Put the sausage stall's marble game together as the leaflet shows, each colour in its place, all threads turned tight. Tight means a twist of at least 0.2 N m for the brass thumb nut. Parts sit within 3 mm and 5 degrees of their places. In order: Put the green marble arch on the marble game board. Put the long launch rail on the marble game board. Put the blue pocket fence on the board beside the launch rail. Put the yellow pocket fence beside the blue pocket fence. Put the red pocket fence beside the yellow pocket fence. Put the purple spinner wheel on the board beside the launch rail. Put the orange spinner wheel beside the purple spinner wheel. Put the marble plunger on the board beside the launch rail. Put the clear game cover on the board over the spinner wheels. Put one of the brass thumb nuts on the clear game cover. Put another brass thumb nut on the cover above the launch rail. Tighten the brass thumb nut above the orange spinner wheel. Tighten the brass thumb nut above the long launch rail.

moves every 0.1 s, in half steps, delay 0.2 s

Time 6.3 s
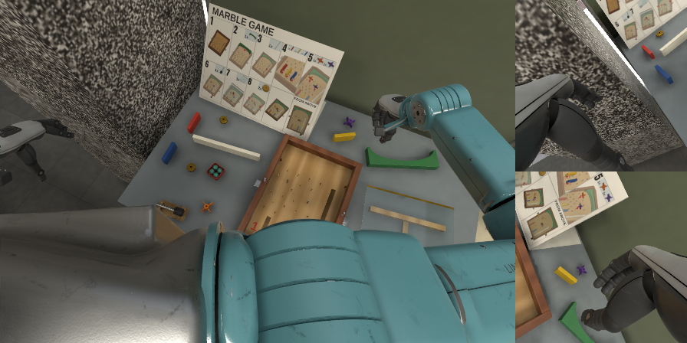C567 R578648339511599490497510599036t515521624i521572626m504573625e580577251 L381648321500600500476500403096t515512623i521394624m504394625e328598242

R500542500e501542502 L500542500e500544500
R500542500e500544500 L500542500e500544500
R500542500e498546501 L500544500e498544501
R500544500e498546501 L500544500e498544501
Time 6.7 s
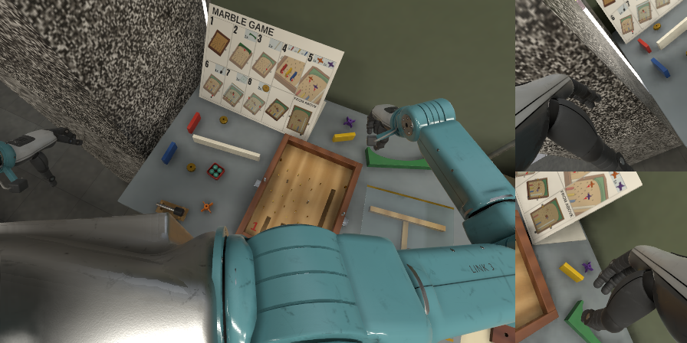C567 R578656340511599490497510599036t515521624i521572626m504573625e580586251 L381656321500600500476500403096t515512623i521394624m504394625e328607242

R500542500e498546501 L500542500e498544501
R500540500e497548499 L500540500e498544501
R500538500e497548499 L500536500e499542503
R500530500e499544498 L500530500e497538503
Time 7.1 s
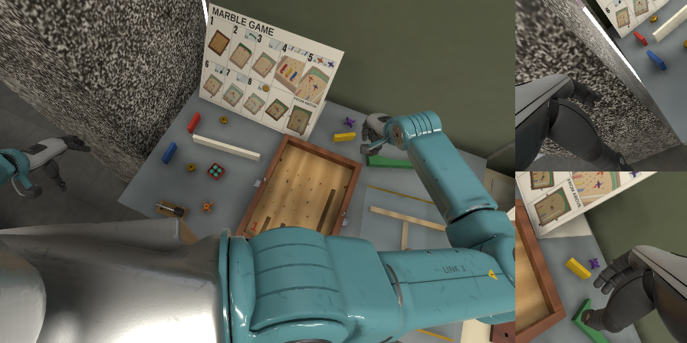C567 R578666340511599490497510599036t515521624i521572626m504573625e580596251 L381666321500600500476500403096t515512623i521394624m504394625e328617242

R500520500e499534496 L500520500e498528501
Re497522497 L500508500
hold
hold
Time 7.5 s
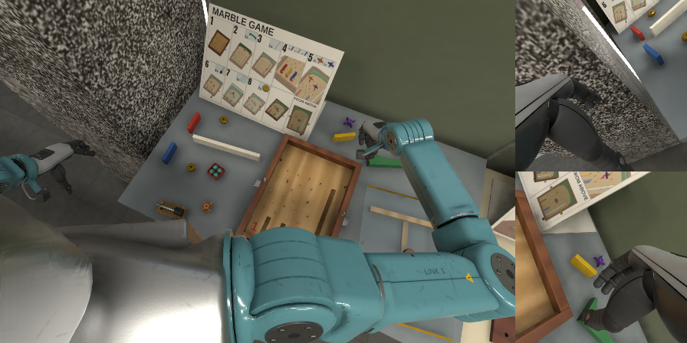C567 R578671340511599490497510599036t515521624i521572626m504573625e579605250 L381671321500600500476500403096t515512623i521394624m504394625e328625242

hold
R517502500499500498500
R537502501497502497500
R559502504497502497500
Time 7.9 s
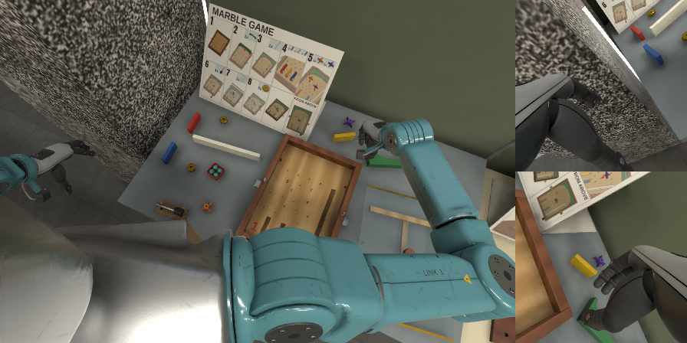C567 R578671340511599490497510599036t515521624i521572626m504573625e579606250 L381671321500600500476500403096t515512623i521394624m504394625e328625242

R576502504496502495500
R599502503493504494500
R615504506493504492500
R618520507492504490500
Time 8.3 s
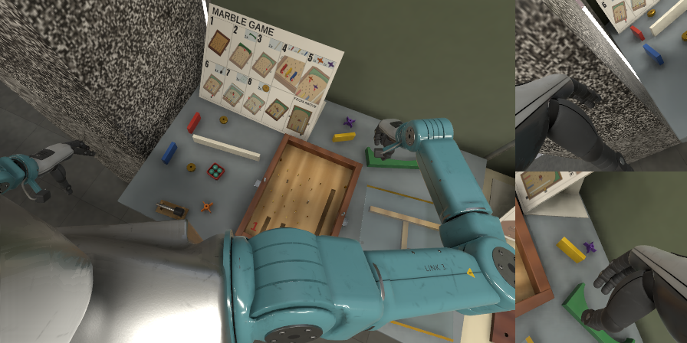C567 R592672340514598487499513599036t515521624i521572626m504573625e580604252 L381671321500600500476500403096t515512623i521394624m504394625e328625242

R606540505492504490500
R572560505495504491500
R537568503495504493500
R513560501496502495500
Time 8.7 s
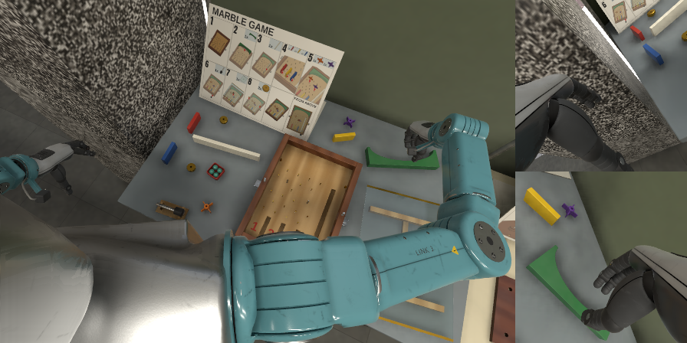C567 R616677340519596481503519598036t515521624i521572626m504573625e577607263 L381671321500600500476500403096t515512623i521394624m504394625e328625242

R503544501
R498526501
hold
hold
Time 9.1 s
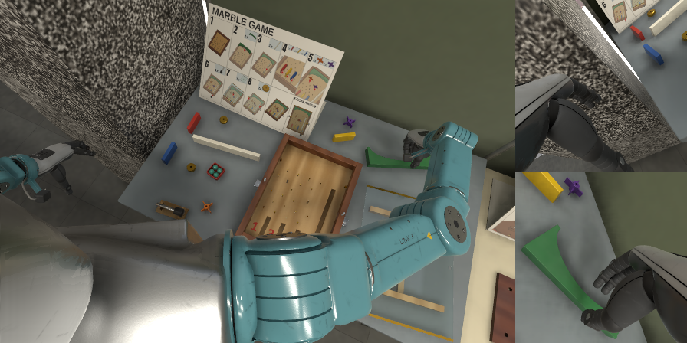C567 R619688341521595479505521598036t515521624i521572626m504573625e572614272 L381671321500600500476500403096t515512623i521394624m504394625e328625242

hold
R500510500t500502500i500498500
R501522502499500498500t501507499i500495499m500498500
R501532502t500502500i500498500m500499500
R501534502501498497500t501506499i500496499m500498500
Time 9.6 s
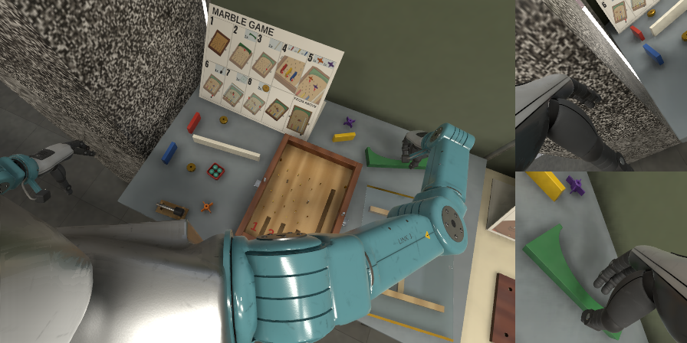C567 R619689341521595479505521598036t515521624i521572626m504573625e571615272 L381671321500600500476500403096t515512623i521394624m504394625e328625242

R500530500t500498500i500501500
R500522500500500500500i500501500
R500512500
hold
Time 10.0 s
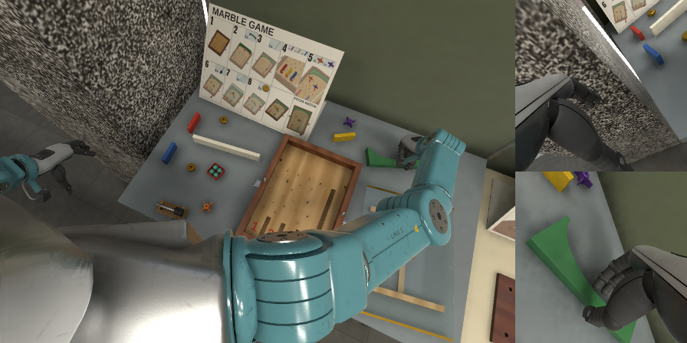C567 R619696341522595479504520598027t516527624i521568625m504571625e568618276 L381671321500600500476500403096t515512623i521394624m504394625e328625242

hold
R500500500
hold
Rt500504500i500496500m500496500
hold
Ri500496500m500496500
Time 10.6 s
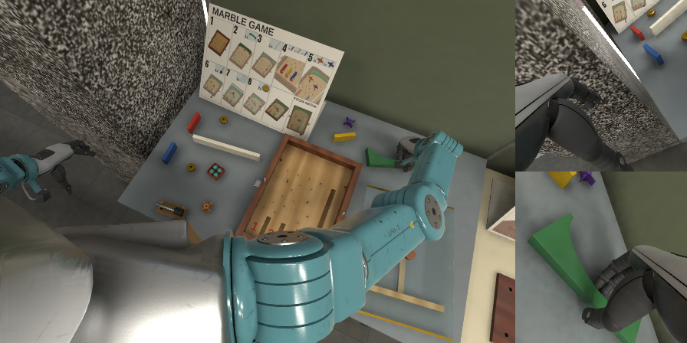C567 R619697341522595479505521598031t515524624i521570625m504570625e567618278 L381671321500600500476500403096t515512623i521394624m504394625e328625242

Rt500503500i500496500m500496500
Rt500503500i500496500m500496500
Ri500496500m500496500
Rt500503500i500495500m500496500
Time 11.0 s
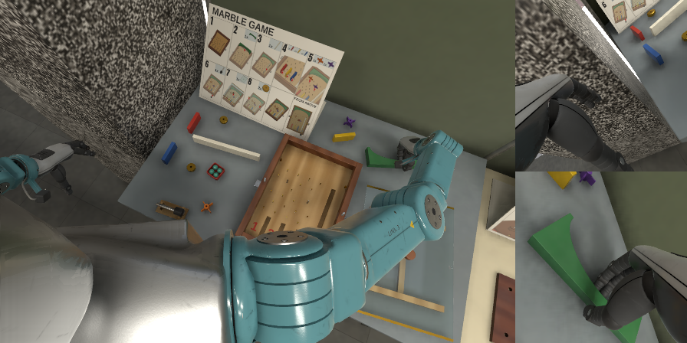C567 R619697341522595479505521598023t515527624i521566625m504566625e567618278 L381671321500600500476500403096t515512623i521394624m504394625e328625242

Rt500503500i500495500m500496500
Rt500498500i500501500m500495500
Rt500503499i500498499m500500499
Rt501511497i500493497m500498498
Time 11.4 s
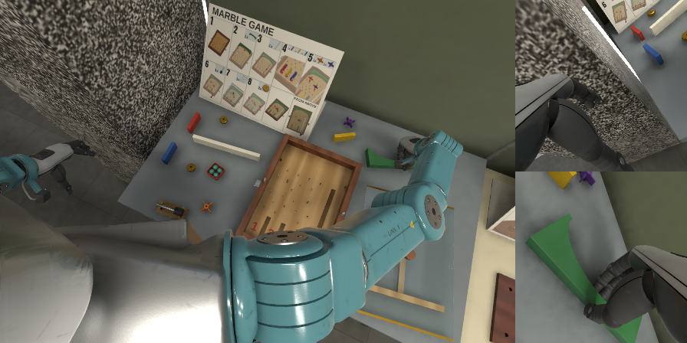C567 R619697341522595479505521598016t516529624i521561626m504561625e567618278 L381671321500600500476500403096t515512623i521394624m504394625e328625242

Rt501518495i499489496m500497498
R500490500t501518494i499489496m500495498
R500474500t501517495
R500456500500486500500i500488496
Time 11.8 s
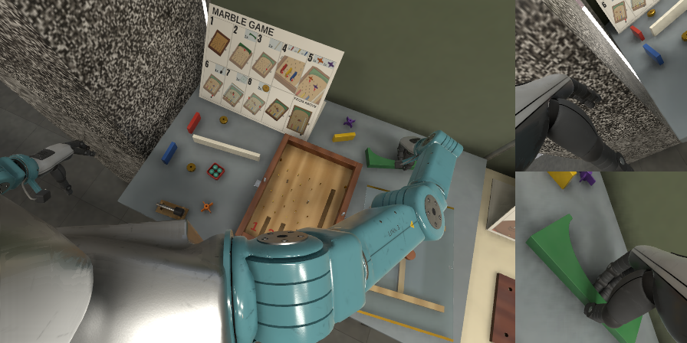C567 R619697341522595479505521598014t516531624i521560625m504561624e567618278 L381671321500600500476500403096t515512623i521394624m504394625e328625242

R496442500500464500500
R487438499503446501500
R473442497503436501500
R458454496502432499500
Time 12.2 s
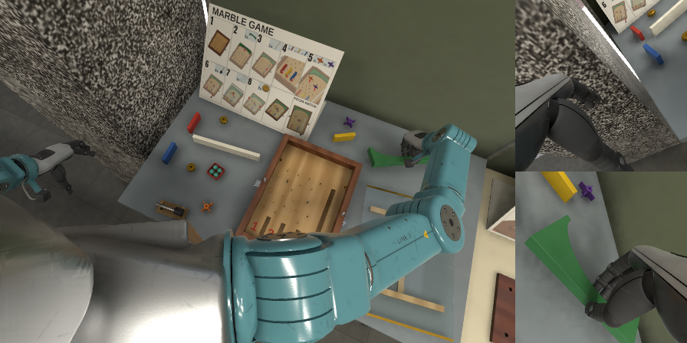C567 R618687341526595483488521597013t515532624i522560625m504561625e571615273 L381671321500600500476500403096t515512623i521394624m504394625e328625242

R445466497500432500500
R437480498501432502500
R435488497501432502500
R433496497501432502500
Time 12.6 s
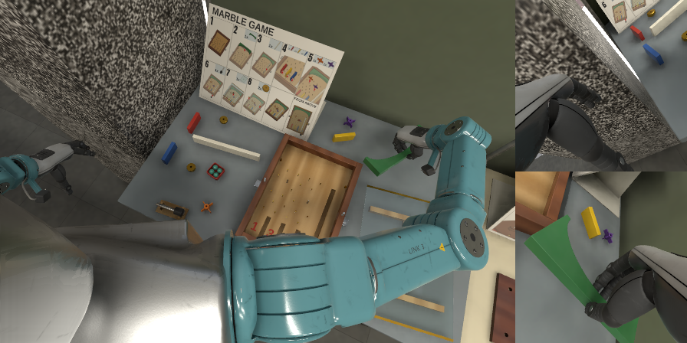C567 R609679341531595498444520581013t515532624i522560625m504561625e575611266 L381671321500600500476500403096t515512623i521394624m504394625e328625242

R433500497501432502500
R434500499501432504500
R435500498501432504500
R436500500501434502500
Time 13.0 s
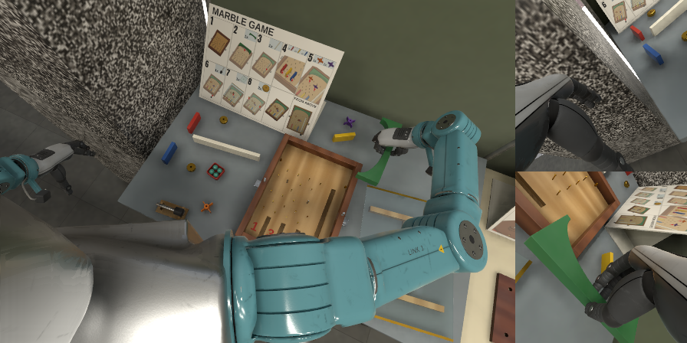C567 R595678341527595513412519544013t515532624i522560625m504561625e575612265 L381671321500600500476500403096t515512623i521394624m504394625e328625242

R435500498501434502500
R437500498501434502500
R438500500499432503500
R436500500499432503500
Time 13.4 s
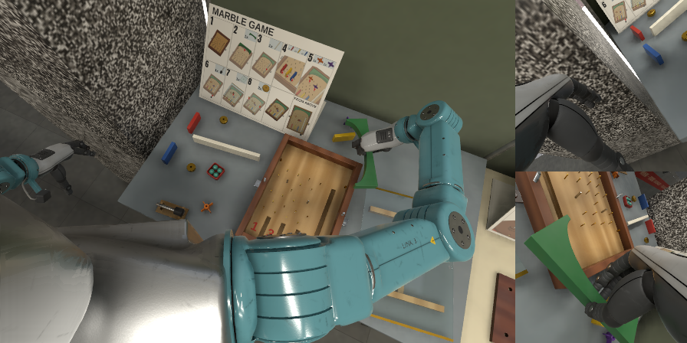C567 R583678342518595524402518504013t515532624i522560625m504561625e573614269 L381671321500600500476500403096t515512623i521394624m504394625e328625242

R437498502499434503500
R436500500499434503500
R439502502501434502500
R439504502499434503500
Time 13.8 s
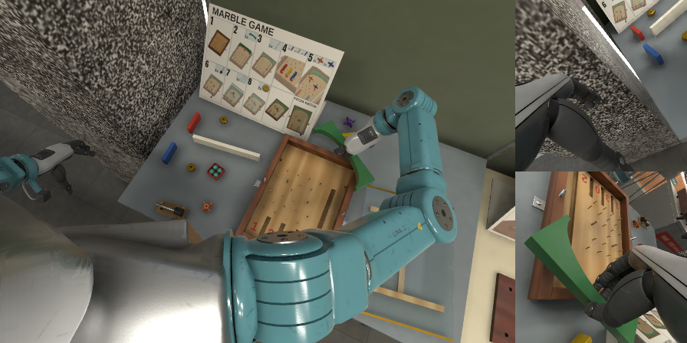C567 R567678342501596529414516451013t515532624i522560625m504561625e569616276 L381671321500600500476500403096t515512623i521394624m504394625e328625242

R437506504498434501500
R448512502498444501500
R464518501500460500500
R481516501500478500500
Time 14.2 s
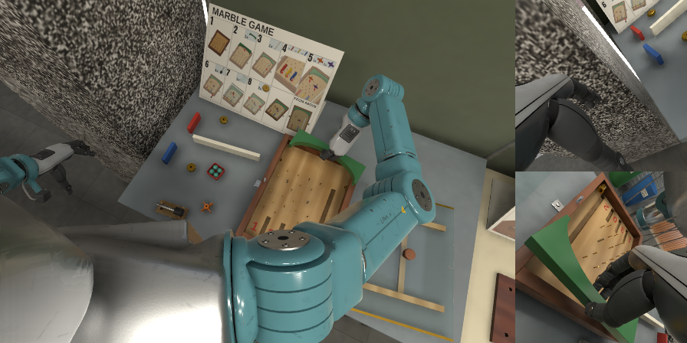C567 R554679343486596526447515417013t515532624i522560625m504561625e564618284 L381671321500600500476500403096t515512623i521394624m504394625e328625242

hold
R498502501
Rt503515495
hold
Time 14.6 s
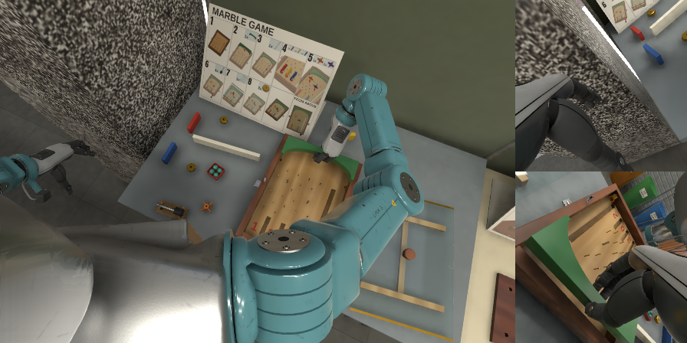C567 R550682343483596524459515410013t515532624i522560625m504561625e560619287 L381671321500600500476500403096t515512623i521394624m504394625e328625242

R502498499499500503500
R500498500496502506500
R501496502495506508500
R501502502
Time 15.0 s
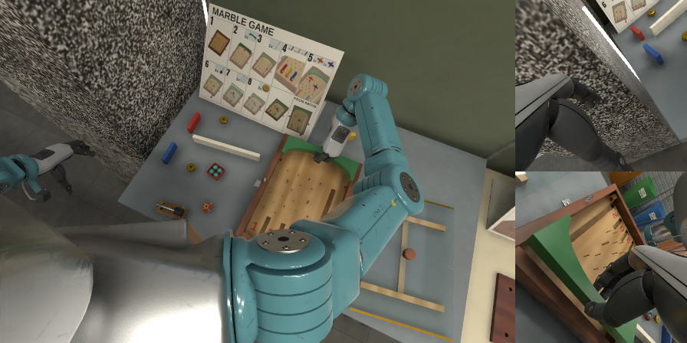C567 R550682343482596523459514410013t516532624i522560625m504561625e560619288 L381671321500600500476500403096t515512623i521394624m504394625e328625242

R500508500
R497510499
R500510500
R500512500
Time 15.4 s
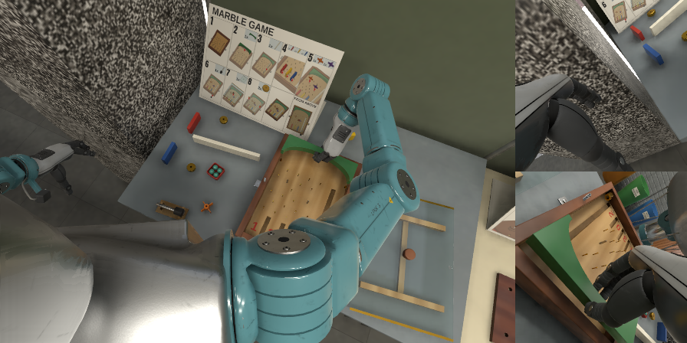C567 R550683343479595522456511411013t516532624i522560625m504561625e559619289 L381671321500600500476500403096t515512623i521394624m504394625e328625242

R502510499
R504506499
R506502498
R502504499497500497500
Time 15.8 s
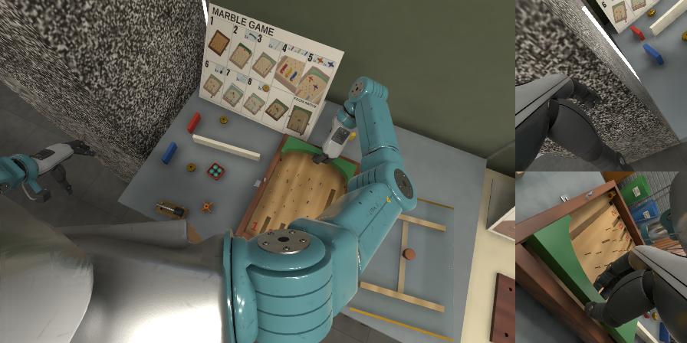C567 R550685343479595522456511411013t516532624i522560625m504561625e558620289 L381671321500600500476500403096t515512623i521394624m504394625e328625242

R500506500495500493500
R501508502
R501508504
R501508504
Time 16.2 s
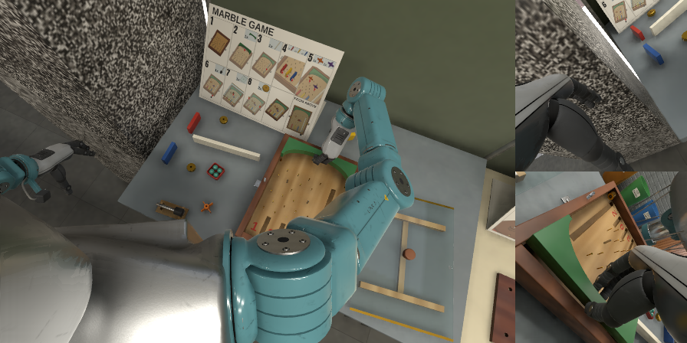C567 R550686343481596520456510411013t516532624i522560625m504561625e557620290 L381671321500600500476500403096t515512623i521394624m504394625e328625242

R503510501
R503510501
R503510501
R500500500
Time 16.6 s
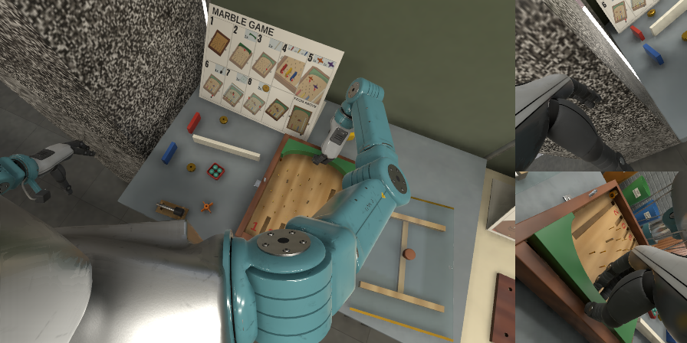C567 R550687343482596520456510411013t516531624i522560625m504561625e556620292 L381671321500600500476500403096t515512623i521394624m504394625e328625242

hold
hold
hold
hold
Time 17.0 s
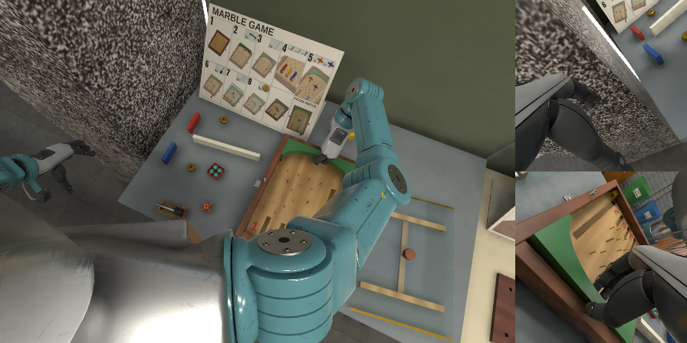C567 R551687343482596520456510411013t516532624i522560625m504561625e556620292 L381671321500600500476500403096t515512623i521394624m504394625e328625242

hold
Rt500499499i500499500m500499500
Rt498486501i500499500m500499500
Rt498485501i500499500m500499500
Rt498485501
Rt498485500i500500499m500501500
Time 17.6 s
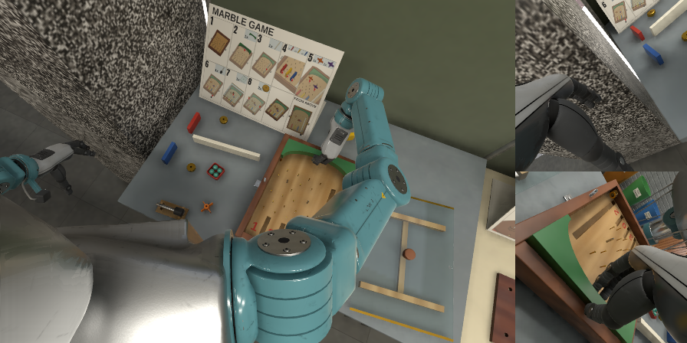C567 R551688343482596520456510411017t515528624i522560625m504561625e556620292 L381671321500600500476500403096t515512623i521394624m504394625e328625242

Rt498487499i500501500m500501500
Ri500501500
Rt499494500
hold
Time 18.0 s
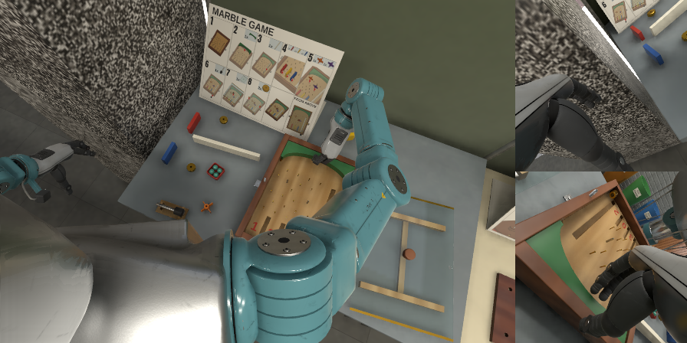C567 R550687343482596520456510411033t513512624i522559625m504560625e556620292 L381671321500600500476500403096t515512623i521394624m504394625e328625242

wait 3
R500502500
R500508500
R500510500
R500510500
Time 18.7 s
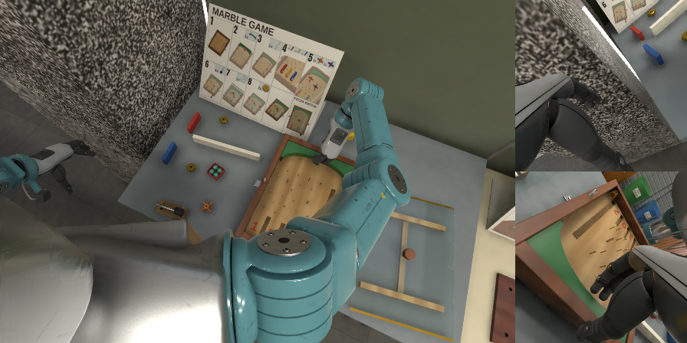C567 R550688343482596520456510411042t511504624i522560625m504561625e556620292 L381671321500600500476500403096t515512623i521394624m504394625e328625242

R500510500
R500512500
R500512500
R501510502
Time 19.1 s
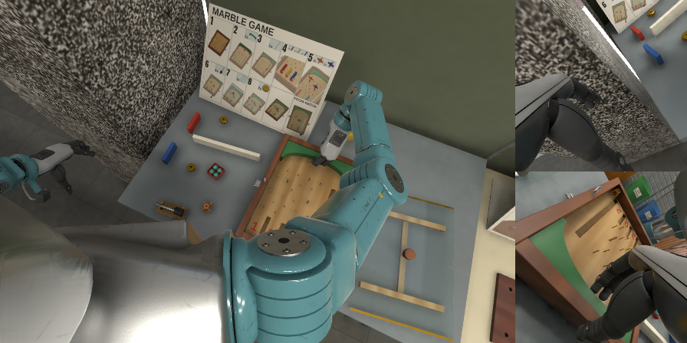C567 R551690343482596520456510411042t511504624i522561625m504561625e555621292 L381671321500600500476500403096t515512623i521394624m504394625e328625242

R501508502
R500504500
hold
hold
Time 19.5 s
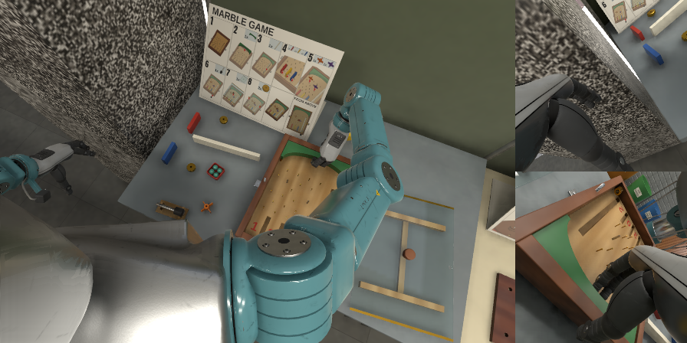C567 R551692343482596520456510411042t511504624i522561625m504561625e554621293 L381671321500600500476500403096t515512623i521394624m504394625e328625242

hold
R498486494t504507500i499508500m500508500
R493472492t504512500
R482458496499498498500t503514500
R463456503497498497500t501504500i500500501m500500501e514486497
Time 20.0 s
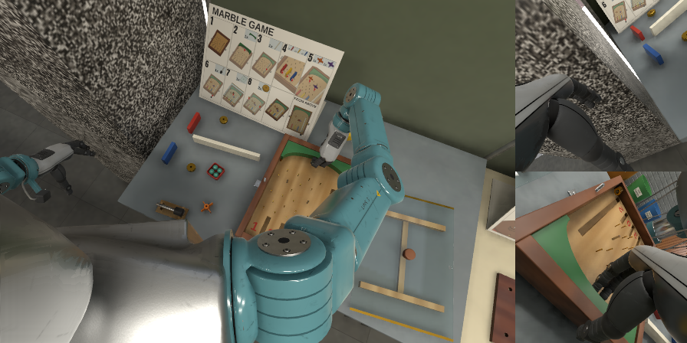C567 R550691343482596520456510411042t512505624i522562625m504562625e555621292 L381671321500600500476500403096t515512623i521394624m504394625e328625242

R431466511497498493500t501505500i500497500m500499500e499492509
R403482515497496491500t500507499i500495499m500497499e480500520
R385492517497494491500t500507500i500502500m500501500e463508533
R379496519497496491500t500506500e447512541
